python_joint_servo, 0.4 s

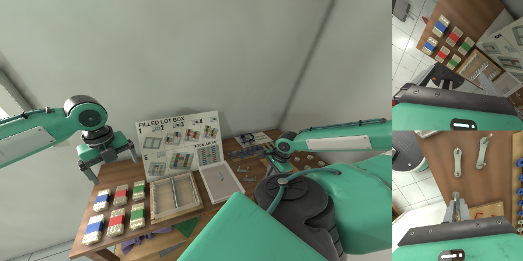R joints 56 132 -95 130 88 -52 -58, 155 -593 45, 1 0 -100, 83 -56 0, 12. L joints 99 11 -84 98 99 -96 88, 497 -64 235, 0 0 -100, 0 -100 0, 110. Torso joints 540. Base. Camera 117 -63 588, 59 -56 -58, -69 -73 0
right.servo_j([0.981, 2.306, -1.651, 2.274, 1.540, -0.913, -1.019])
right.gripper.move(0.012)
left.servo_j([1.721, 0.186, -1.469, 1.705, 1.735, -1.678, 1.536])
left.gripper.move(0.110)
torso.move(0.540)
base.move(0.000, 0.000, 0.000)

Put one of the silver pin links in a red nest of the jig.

right.servo_j([1.027, 2.360, -1.664, 2.085, 1.700, -0.965, -1.401])
right.gripper.move(0.000)
left.servo_j([1.720, 0.185, -1.469, 1.704, 1.735, -1.678, 1.536])
